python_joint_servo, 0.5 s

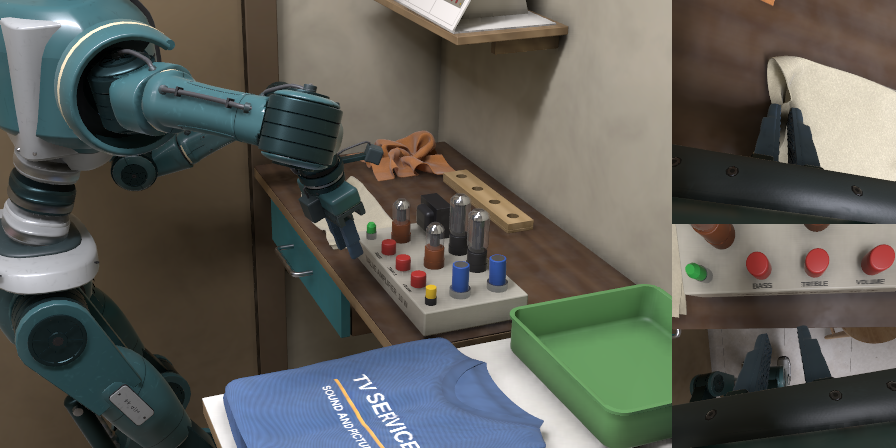R joints 102 70 -125 136 -124 63 -108, 366 -253 885, 34 3 -94, 7 -100 -1, 29. L joints 20 6 -22 100 6 -89 19, 522 124 817, 47 -7 -88, -9 -100 3, 9. Torso joints 395. Base. Camera -286 -1537 1567, 40 82 -41, 90 -44 -1
right.servo_j([1.776, 1.216, -2.175, 2.380, -2.170, 1.098, -1.891])
right.gripper.move(0.029)
left.servo_j([0.344, 0.103, -0.381, 1.751, 0.107, -1.551, 0.329])
left.gripper.move(0.009)
torso.move(0.395)
base.move(0.000, 0.000, 0.000)

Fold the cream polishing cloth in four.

right.servo_j([1.776, 1.216, -2.175, 2.378, -2.168, 1.098, -1.892])
left.servo_j([0.343, 0.098, -0.384, 1.741, 0.106, -1.547, 0.331])
left.gripper.move(0.004)
